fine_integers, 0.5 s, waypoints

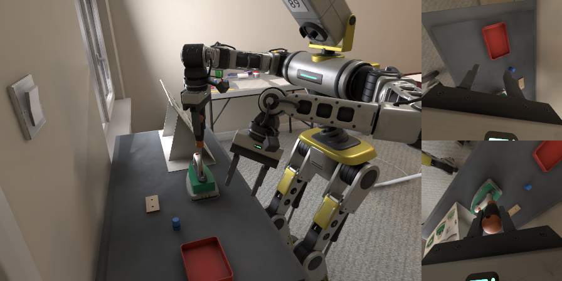R 514 3 252, 0 0 -100, 67 74 0, 33. L 507 240 191, 41 2 -91, 74 -59 32, 54. Base. Camera 783 717 574, -35 -83 -43, -91 41 -4
51439,257,25189,-11260,-29299,49,3263,50728,24029,19062,25959,13191,5651,5392,0,0,0

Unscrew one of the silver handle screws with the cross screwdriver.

51364,457,25269,-24717,-19326,46,34,50713,24025,19087,25959,13191,5653,5392,0,0,-3
